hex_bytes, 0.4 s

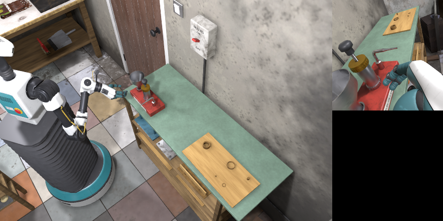R -375 1351 1165, 65 54 54, 61 6 -79, 52, tips 15 13 124, 24 80 125, 6 80 126, -10 40 66, -21 39 60. Base. Camera 1496, -6 81 59, 100 7 0

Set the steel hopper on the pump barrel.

done
